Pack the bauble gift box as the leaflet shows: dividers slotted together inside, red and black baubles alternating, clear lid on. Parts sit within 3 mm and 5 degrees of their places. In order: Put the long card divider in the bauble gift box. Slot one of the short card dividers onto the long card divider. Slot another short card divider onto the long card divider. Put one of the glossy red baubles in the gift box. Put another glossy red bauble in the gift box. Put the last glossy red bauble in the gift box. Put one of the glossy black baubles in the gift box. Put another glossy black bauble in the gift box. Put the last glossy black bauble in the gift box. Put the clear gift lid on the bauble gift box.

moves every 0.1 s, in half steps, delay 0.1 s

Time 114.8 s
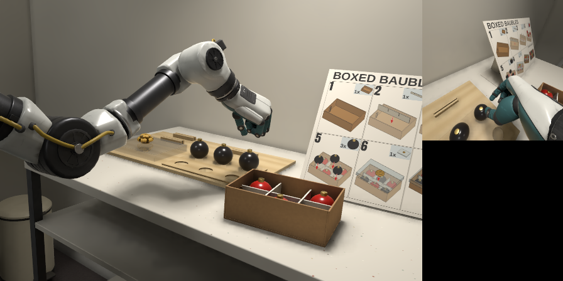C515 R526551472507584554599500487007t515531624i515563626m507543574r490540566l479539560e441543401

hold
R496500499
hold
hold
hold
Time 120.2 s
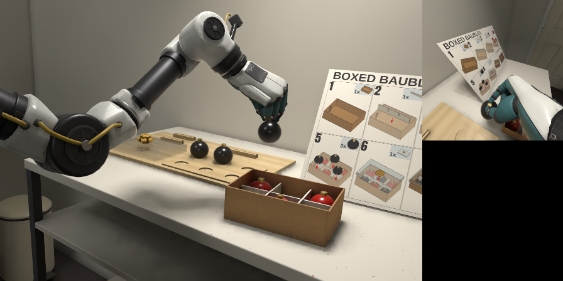C515 R535536447528583548587500450001t515534624i516556625m507545563r490543556l478542551e448541394

R523496398497538501500
R523498398500538500500
R523502398500540500500
R523506398500540500500
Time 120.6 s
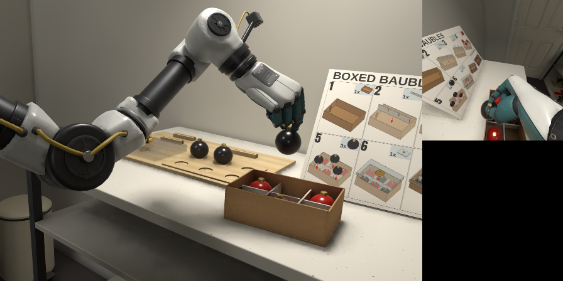C515 R541536425539584538570500428001t515534624i516556625m507545563r490543556l478542551e453543384

R523512402498538499500
R522516406498536499500
R517522426498528499500
R510524448500520500500
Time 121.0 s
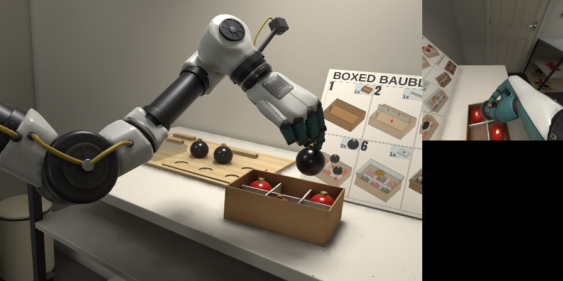C515 R546540406548584527550500413001t515534624i516556625m507545563r490543556l478542551e456544374

R503526473
R500520489
R498510499
hold
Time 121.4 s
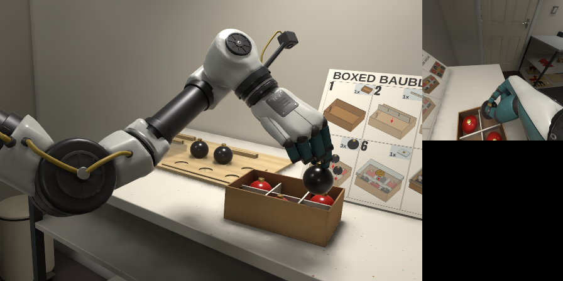C515 R547545403549584525546500411001t515534624i516556625m507545563r490543556l478542551e456545371

hold
R496496499
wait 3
R497504501500502500500
R497512501
R497522501
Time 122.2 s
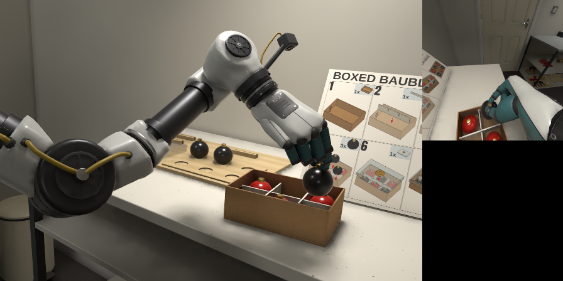C515 R547546403548584525546500411001t515534624i516556625m507545563r490543556l478542551e455546371

R496528499
R496534499
R496538499
R498540499
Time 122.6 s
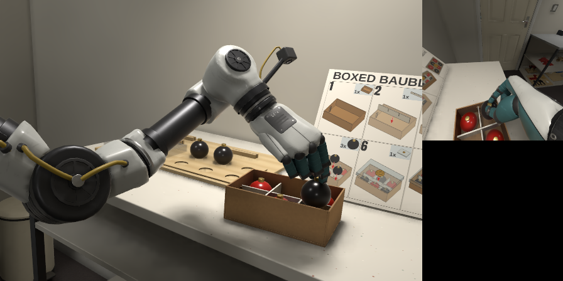C515 R547553403548584525546500411001t515534624i516556625m507545563r490543556l478542551e453548370

R498536499
R496526499
R496516499
hold
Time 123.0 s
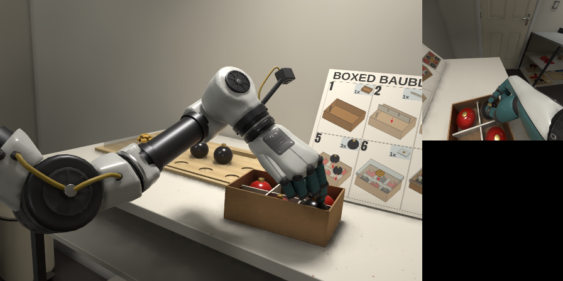C515 R547560403549584525546500411001t515534624i516556625m507545563r490543556l478542551e452551369

hold
hold
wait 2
R497500501
R497504501
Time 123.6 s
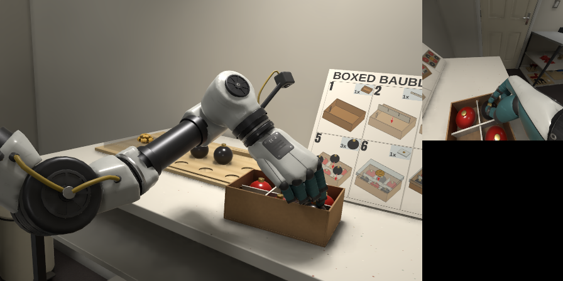C515 R547561403549584525546500411001t515534624i516556625m507545563r490543556l478542551e452551369

R497506501
R496506499
hold
hold
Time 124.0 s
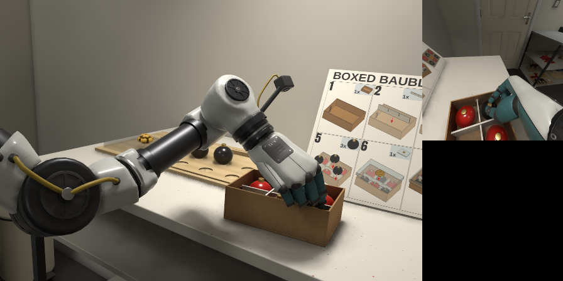C515 R547563403549584525546500411001t516534624i516556625m507545563r490543556l478542551e451551369

hold
Rt500507498i501494498
Rt500502499i500498499
Rt500499500i500501500
Rt500497500i500503500
Rt500496500i499505500
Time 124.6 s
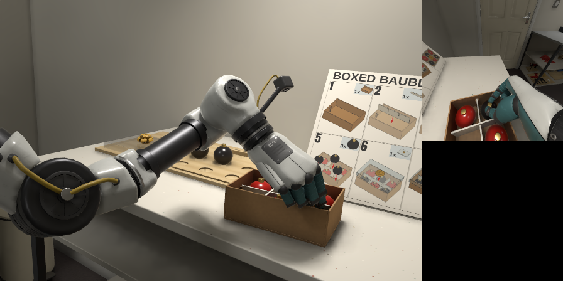C515 R547563403549584525546500411004t516532624i516557625m507545563r490543556l478542551e451551369

hold
hold
Rt500501500i500502500m500500501
Rt500501500i500502500m500498504r500499502l500499501
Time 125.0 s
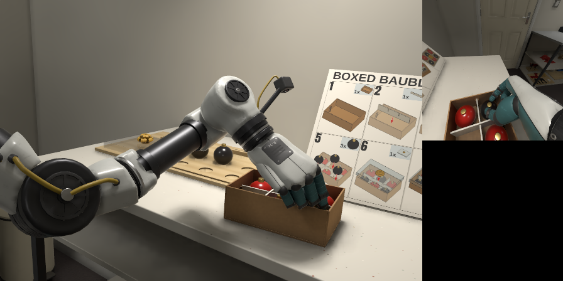C515 R547563403548584525546500411009t515529624i515562625m507545563r490543556l478542551e451551368

Rm500499507r500498506l500498503
R498492499m500499505r500498505l500498505
R498480499r500500505l501499503
R497466501500498500500m499500502r500499505l501499505
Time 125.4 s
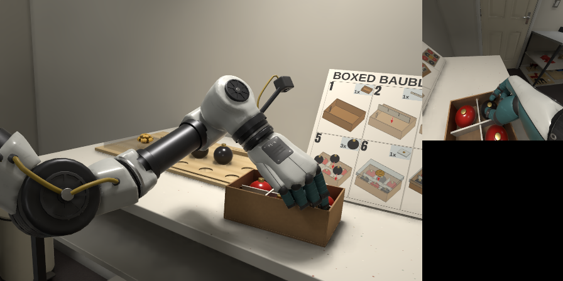C515 R547562403549584525546500411008t515530624i515563625m507543569r490541561l478540555e451551369

R494448506500496500500r500499505
R487434519500492500500m500500502r500499503l500499504
R476430545500484500500m500500502
R463438570500474500500m500500502
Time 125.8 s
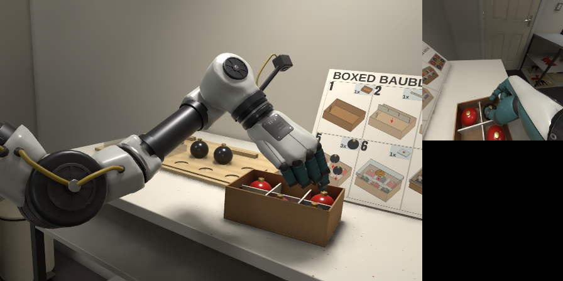C515 R545551408547584528551500414008t515530624i515564625m506543571r490540566l478539559e453548372

R455454588500468500500m500500502
R452468595500466500500m500500502
R451476597500464500500m500501502
R452480595501464498500
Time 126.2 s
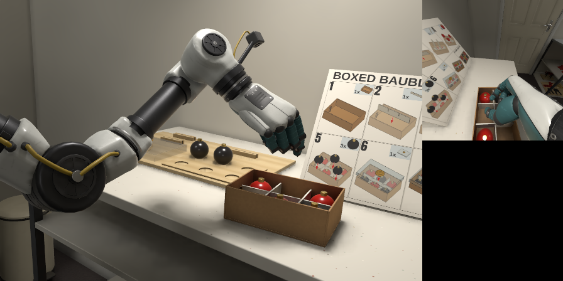C515 R536544427539584538570500428008t515530624i515564625m506543573r490540566l478539560e448548384

R451484597503464499500
R451488597502464501500
R452490600500464500500
R452492600500462500500
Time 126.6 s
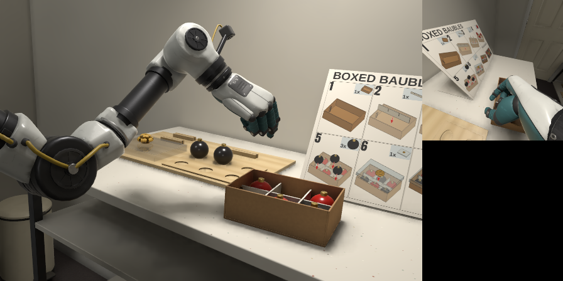C515 R526542448528584546586500449008t515530624i515563625m506544574r490540566l478539560e441548395

R451498597500464500500
R451502597503464499500
R453508598503464499500
R456516595502466501500
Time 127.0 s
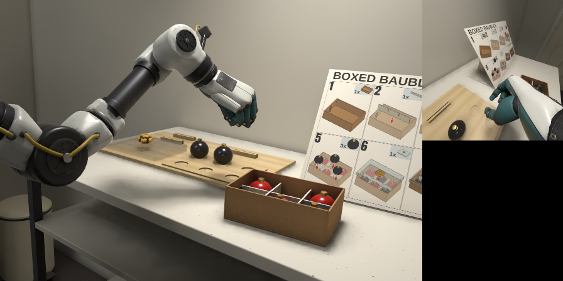C515 R516543469515584552596500472008t515530624i515563625m506544574r490540566l478539560e435546404

R464530579500474500500
R475538559500482500500
R487536536503490499500
R493528519503496499500
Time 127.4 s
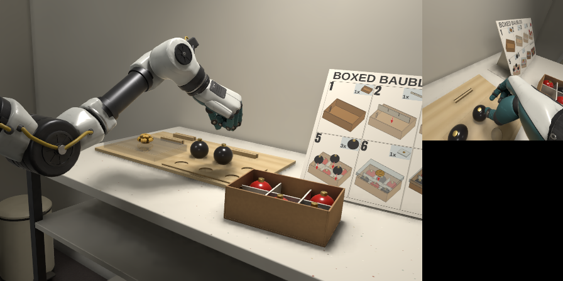C515 R511550482507584554599500486008t515530624i515563625m506544574r490540566l478539560e431545408

R495516507
R497502501500500500500
hold
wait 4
R497510508t500497500i500503500
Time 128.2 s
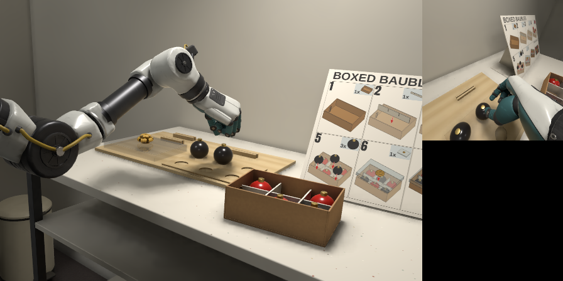C515 R511553483507584554599500487008t515530624i515563625m506544574r490540566l478539560e430545408

R499524515
R499530521
R500528519
R499522516
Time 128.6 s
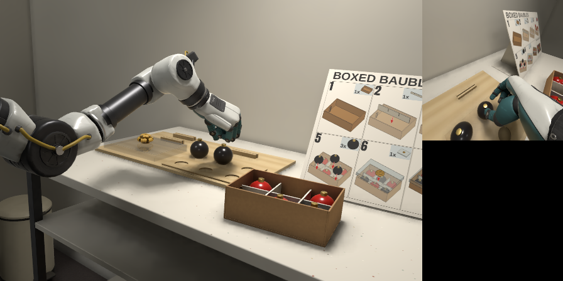C515 R511558486507584554599500487012t515527624i516566625m506544574r490540566l478539560e430544409

R499514510
R498504506
hold
hold
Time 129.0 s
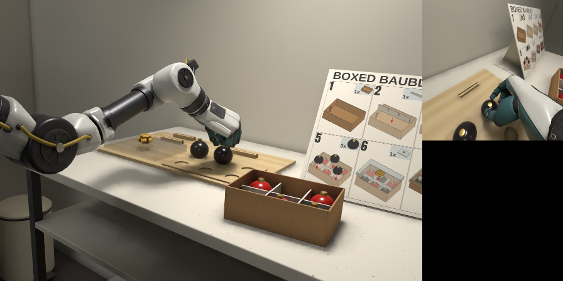C515 R512561488507584554599500487013t515527624i516566625m506544574r490540566l478539560e429544409

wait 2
Rt500505500i500495500
hold
R497496497t500505500i500495500
Rt499504500i500494500
